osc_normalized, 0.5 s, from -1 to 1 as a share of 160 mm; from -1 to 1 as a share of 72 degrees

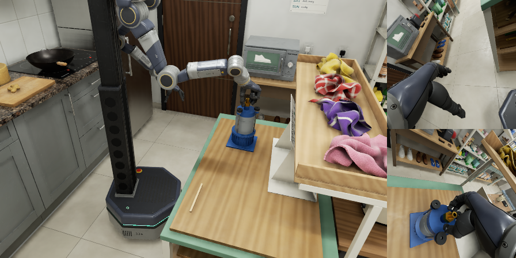R 593 -215 1045, 0 0 -100, 81 58 0, 36, tips 15 21 124, 24 73 126, 6 73 125, -10 42 62, -22 40 56. L 191 289 797, 0 0 -100, -96 -29 0, 96, tips 15 12 123, 21 -106 124, 4 -106 125, -13 -107 122, -28 -104 102. Base. Camera 370 -1440 1655, -2 85 -53, 100 4 2

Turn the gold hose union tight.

[-0.005, 0.001, 0.161, 0.000, 0.000, 0.000, 0.23, 0.000, 0.000, 0.000, -0.006, 0.000, 0.000, 0.000, 0.000, 0.000, 0.000, -0.001, 0.020, -0.001, 0.000, 0.009, 0.000, 0.000, 0.000, 0.000, 0.000, 0.000, -1.00, 0.000, 0.000, 0.000, 0.000, 0.000, 0.000, 0.000, 0.000, 0.000, 0.000, 0.000, 0.000, 0.000, 0.000, 0.000, 0.000, 0.000, 0.000]
